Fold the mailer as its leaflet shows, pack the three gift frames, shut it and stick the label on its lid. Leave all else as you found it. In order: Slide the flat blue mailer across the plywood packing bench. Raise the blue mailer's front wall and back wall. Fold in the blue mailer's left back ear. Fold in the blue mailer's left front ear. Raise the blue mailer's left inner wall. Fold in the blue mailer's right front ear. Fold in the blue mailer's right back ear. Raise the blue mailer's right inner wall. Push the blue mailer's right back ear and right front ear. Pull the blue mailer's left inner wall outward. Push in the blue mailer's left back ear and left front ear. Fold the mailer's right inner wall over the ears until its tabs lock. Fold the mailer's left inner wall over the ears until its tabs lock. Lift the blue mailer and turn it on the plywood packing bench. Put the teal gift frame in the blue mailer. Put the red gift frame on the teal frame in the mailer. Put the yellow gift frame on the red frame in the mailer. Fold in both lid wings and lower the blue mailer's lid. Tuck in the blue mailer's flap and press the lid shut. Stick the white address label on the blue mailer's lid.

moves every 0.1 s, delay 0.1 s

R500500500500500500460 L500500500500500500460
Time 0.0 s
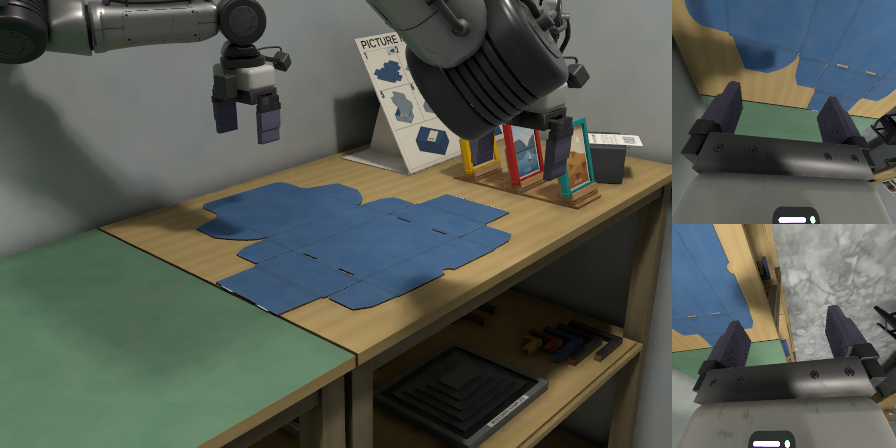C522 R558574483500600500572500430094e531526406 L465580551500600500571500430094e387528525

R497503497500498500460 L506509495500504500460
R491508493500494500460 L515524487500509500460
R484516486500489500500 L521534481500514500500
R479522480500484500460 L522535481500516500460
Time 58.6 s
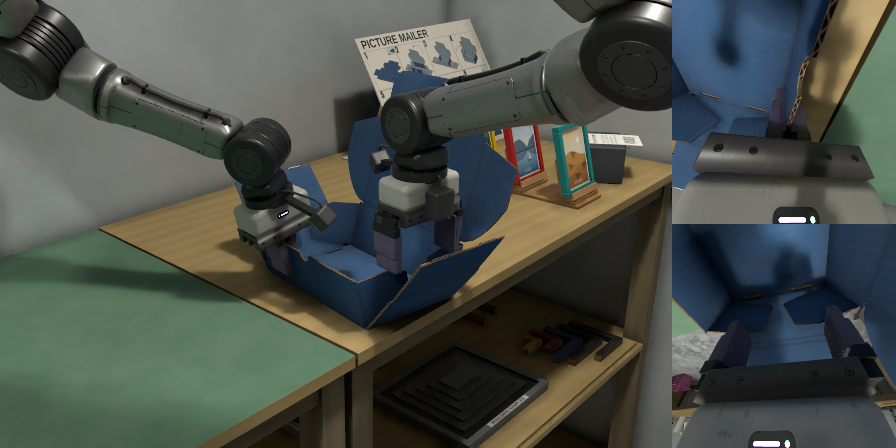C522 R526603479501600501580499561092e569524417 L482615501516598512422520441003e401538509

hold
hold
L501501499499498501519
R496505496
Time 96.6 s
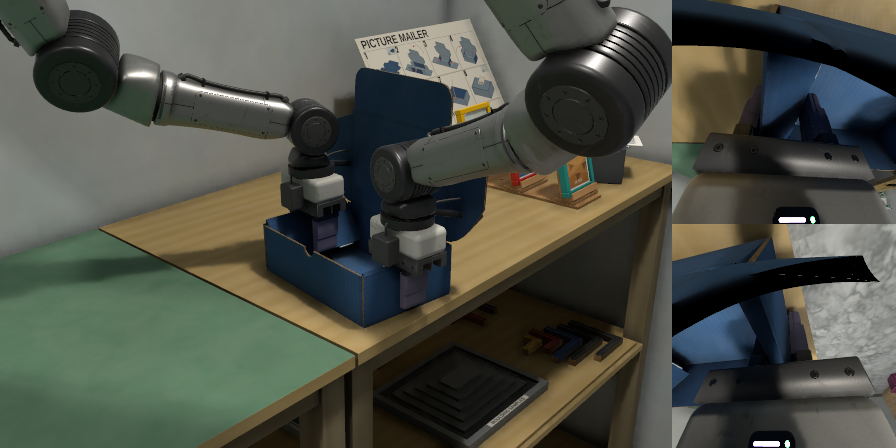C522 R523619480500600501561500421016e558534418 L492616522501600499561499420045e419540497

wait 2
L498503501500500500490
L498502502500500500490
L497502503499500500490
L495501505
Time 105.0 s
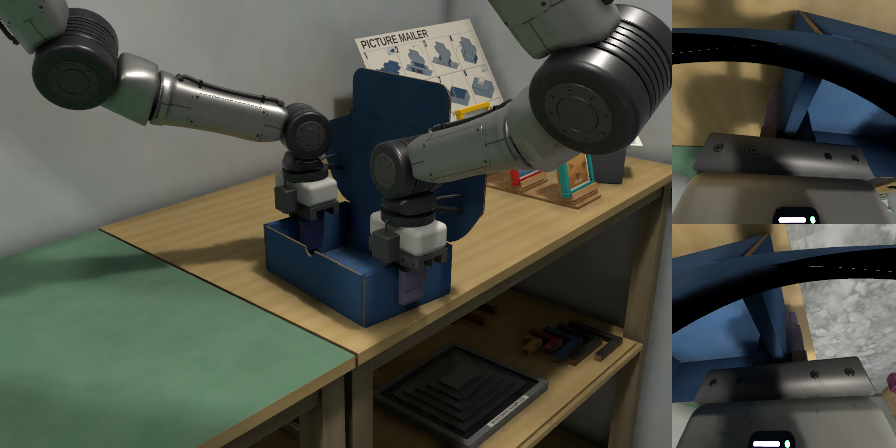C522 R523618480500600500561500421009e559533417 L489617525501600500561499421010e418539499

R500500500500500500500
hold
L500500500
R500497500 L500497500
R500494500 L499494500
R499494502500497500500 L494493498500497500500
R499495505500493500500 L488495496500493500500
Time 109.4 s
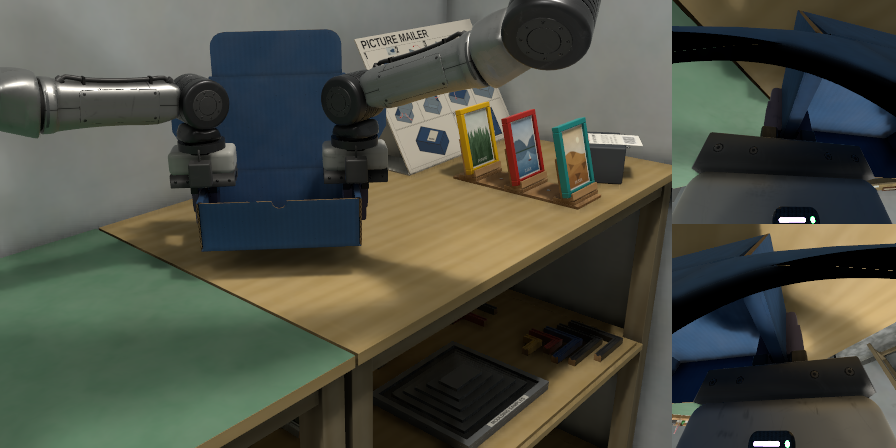C522 R506605532500600500600500509009e564525486 L450605527501600500600499509010e385543479

B529471580
B528468582
B527466583
B526464583
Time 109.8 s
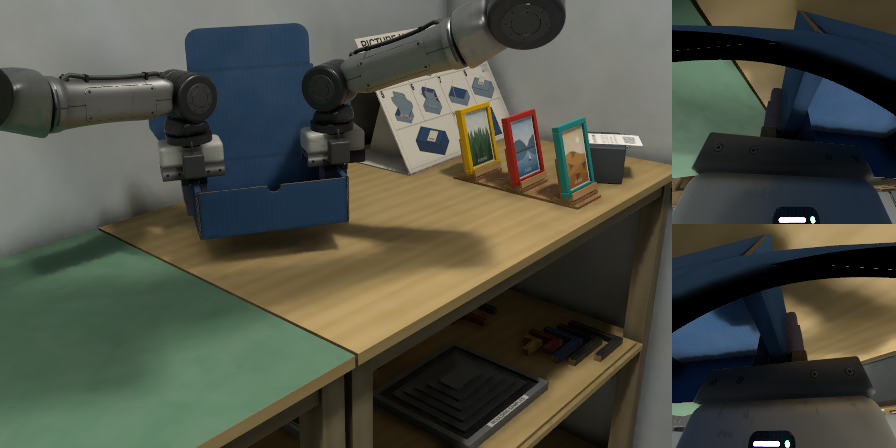C522 R498605552500600500595500530009e564525514 L444605535501600500595499530010e389543476

B523463583
B519463580
B516464577
B514466571
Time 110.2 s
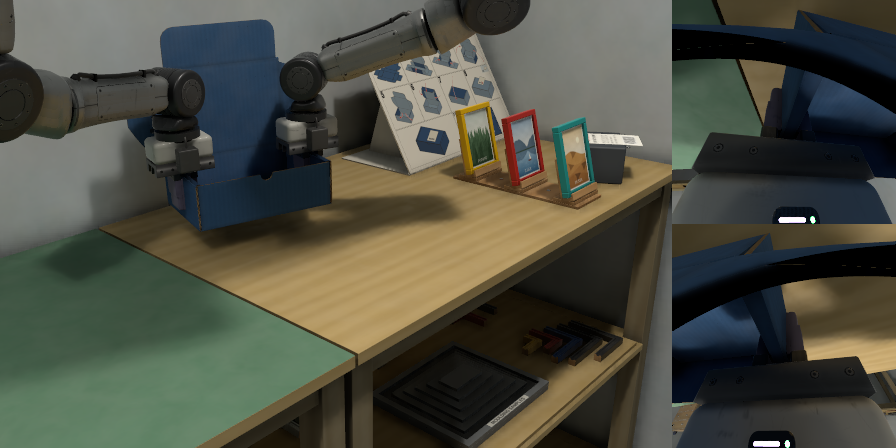C522 R485605571500600500584500554009e558525557 L438605541501600500584499554010e402543469

B511468566
B507471560
B505475553
B504479544
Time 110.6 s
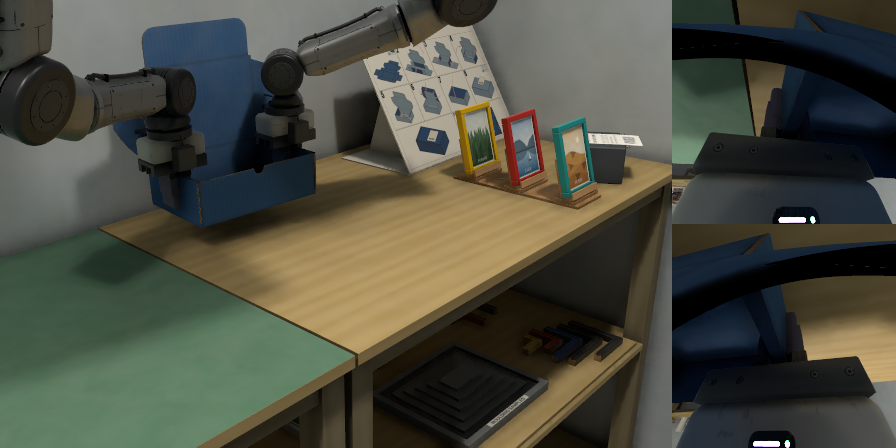C522 R477605580500600500574500567009e552525575 L435605542501600500574499567010e410543466

B502484535
B501488526
B501493516
B500497507
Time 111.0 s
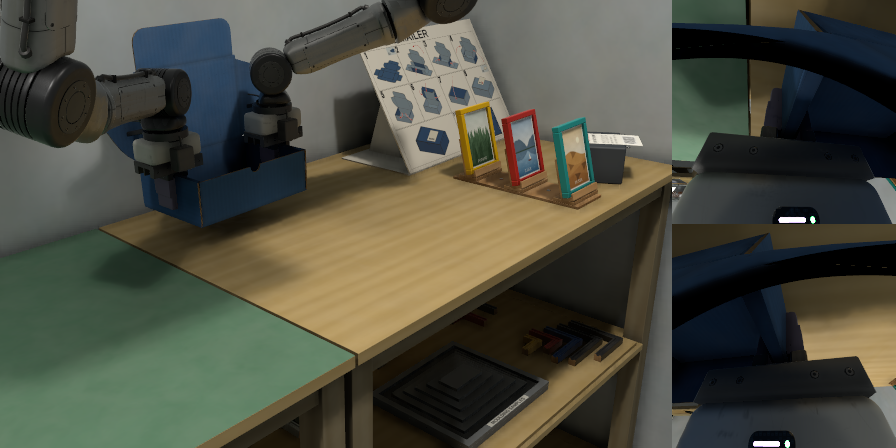C522 R472606583500600500568500574009e546525587 L434605541500600500568499574010e417543463

hold
hold
hold
hold
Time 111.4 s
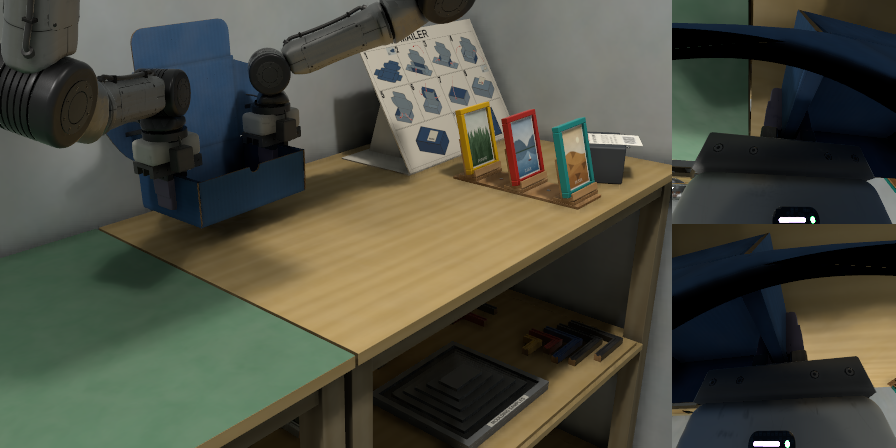C522 R472605583500600500567500574009e546525588 L434605541500600500567499574010e418543462

hold
R500507500 L500507500
R500514500 L500514500
R500520500 L500520499
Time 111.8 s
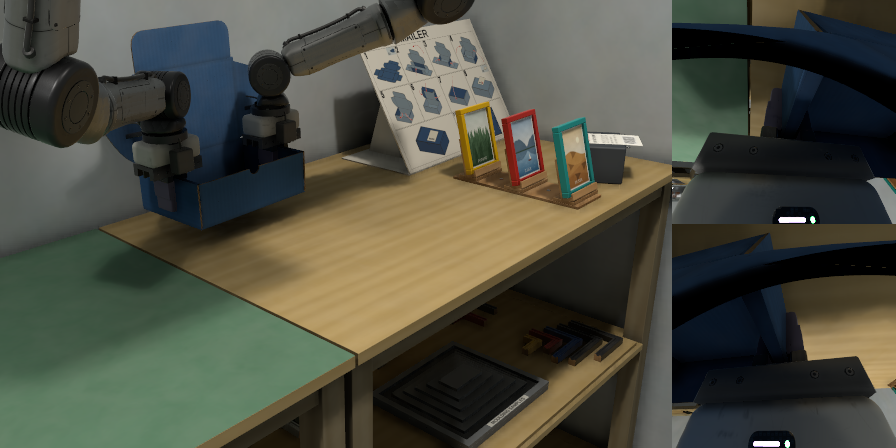C522 R472607583500600500567500574009e545525588 L434607541500600500567500574010e418543463

R500522500 L500522499
R500519500 L500519500
R500514500 L500515500
R500509501 L500509501
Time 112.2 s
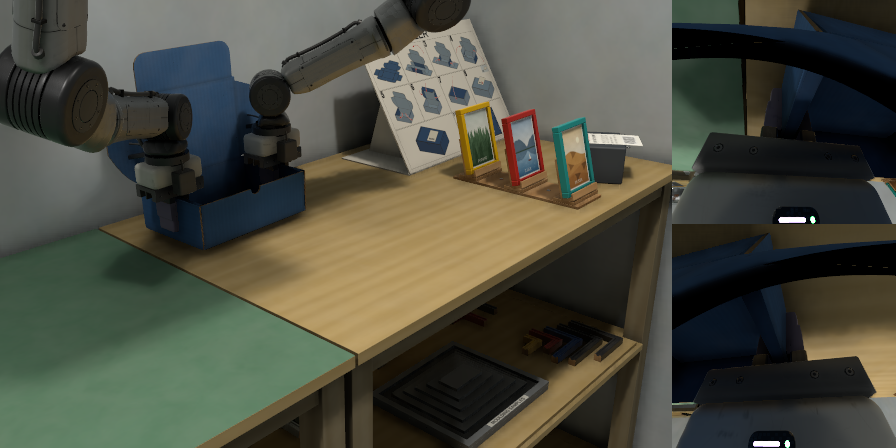C522 R472616583500600500567500574009e542529585 L434616541500600500567499574010e421543465

R500505500500500500523 L499505500500500500523
R500502500
R500501500 L500502500
hold
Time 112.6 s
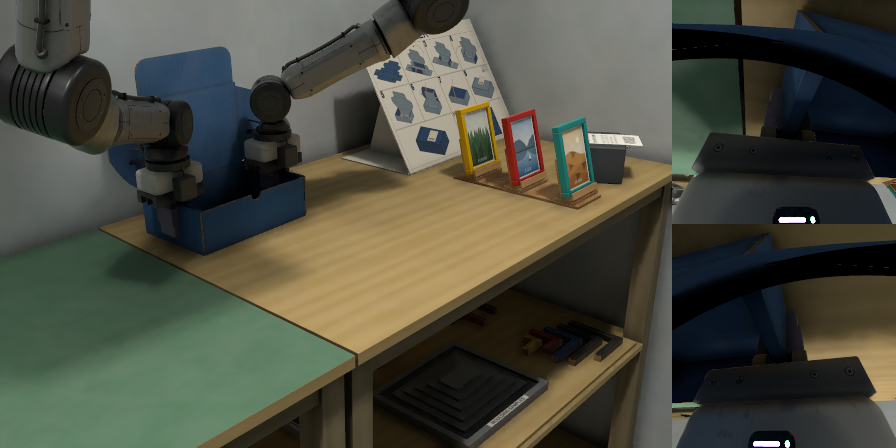C522 R472618583500600500567500574018e542529584 L434618541500600500567500574018e421543465

hold
hold
R500500500
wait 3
R500494500 L500495501
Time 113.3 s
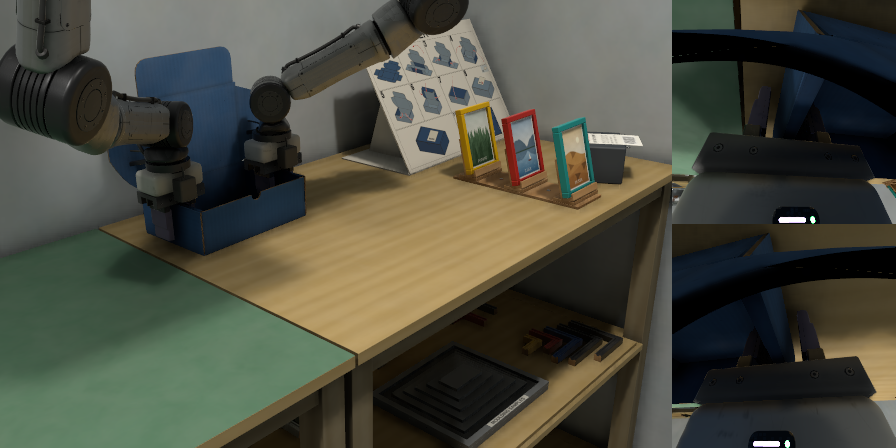C522 R472618583500600500567500574032e542529584 L434618541501600500567499574033e421543465

R500486500500499500500 L501487501
R502470500499494500500 L502469499
R506457499498488500500 L502454494
R517456499497484500500 L499449487e485498480
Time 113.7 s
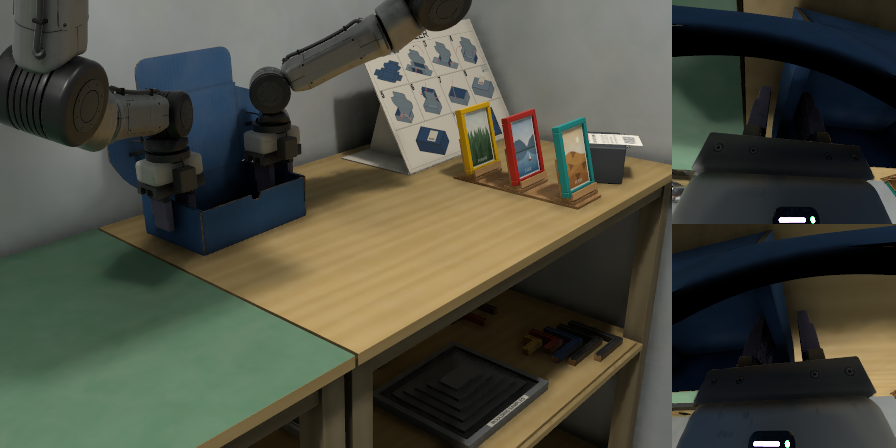C522 R472612583500600499565501576032e544527587 L434611541501600500567499574033e420543464

R528464499496483500500 L497452480
R540474501496483499500 L496455470
R548482502497484499508e538468515 L496460465
R555488502497484500500e540465512 L495469468
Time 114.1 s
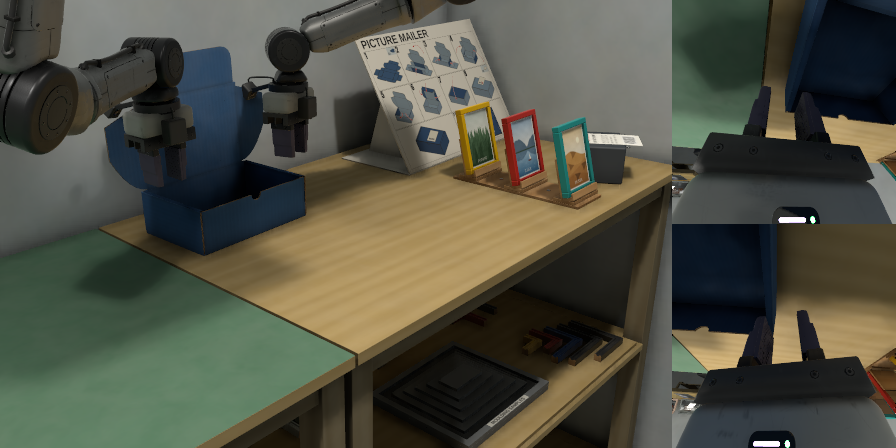C522 R485595583501600495542504591032e560513596 L433588531500600501567499574033e413542450

R557489502496484500500 L495478476
R558490503496484500500 L498489487
R557490504497484500500 L499496495
R558490503497484499500
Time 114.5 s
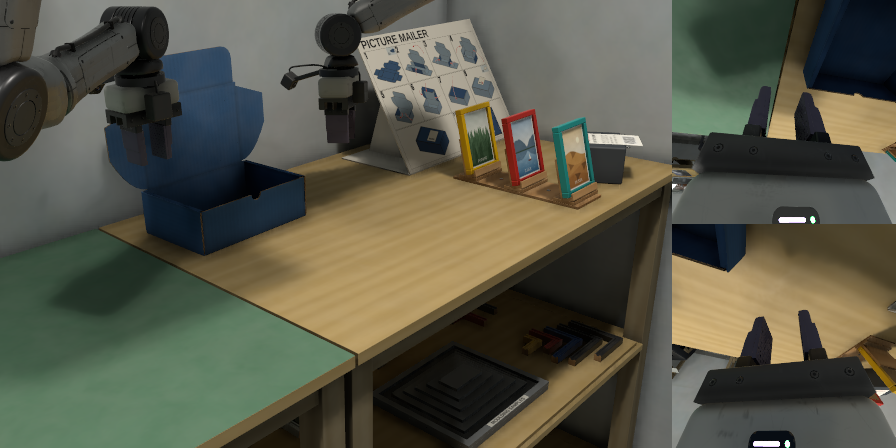C522 R509590584502599490520509598040e577497598 L431580523500600501567499574033e410541444

R557489503496484499500
R556490503496484500500
R557490504497484500500
R557490503497484500500
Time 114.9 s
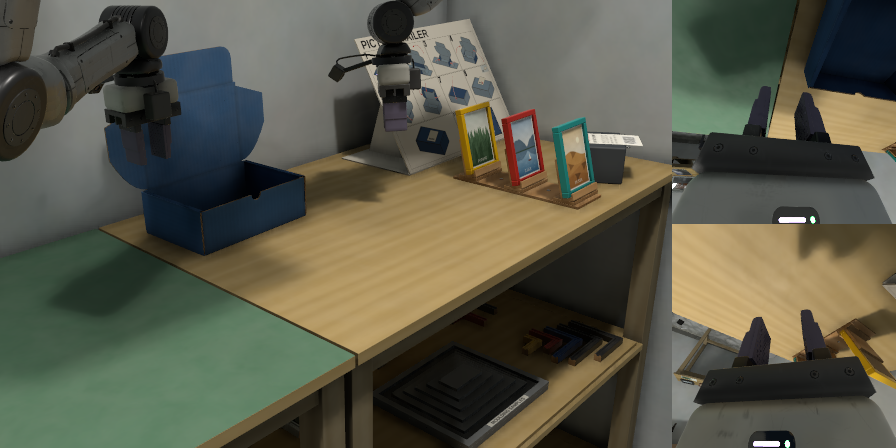C522 R530586584505599486499514599040e586484599 L431580523501600500567499574033e410541444

R556489503497485500500
R556489503497485500500
R557490504497484499500
R557492504497484499500
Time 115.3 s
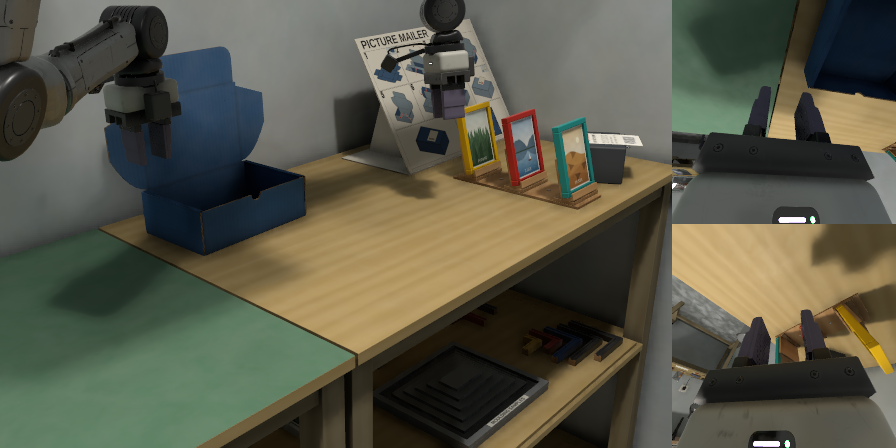C522 R557581586509598484474518595040e595464597 L431580523501600500567499574033e410541444

R557493505496484500500
R557495506496484500500
R557497507497484500500
R557500507497484500500
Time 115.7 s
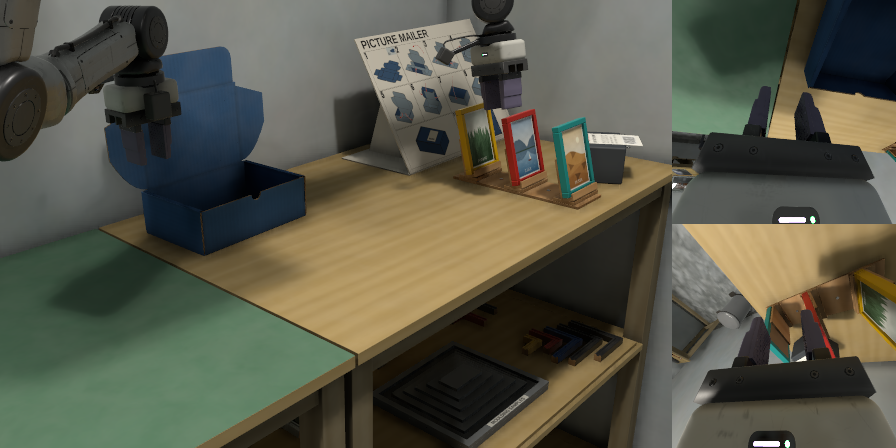C522 R578579587513597481455522587040e596455596 L431580523501600500567499574033e410541444

R556502508497484500500
R546502508498487499500
R533501506499490499500
R517500503499494500500
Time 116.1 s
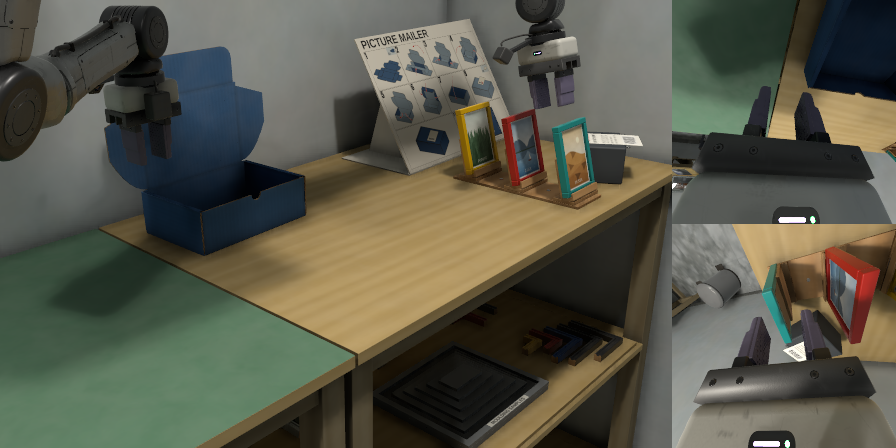C522 R601579590517597481438526574040e597453596 L431580523501600500567499574033e410541444

hold
hold
hold
hold
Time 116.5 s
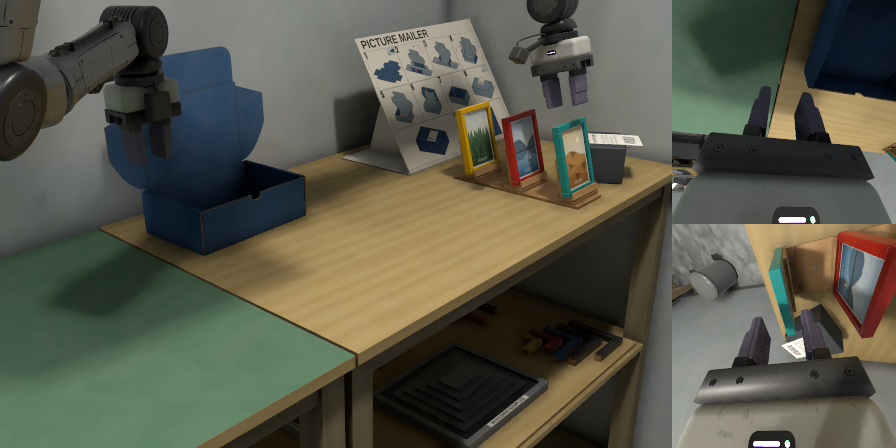C522 R605579591518597481434526571040e597453596 L431580523500600500567499574033e410541444

R502510497500499500500
R504520495500498500500
R505526493500498500500
R504524495501499500460
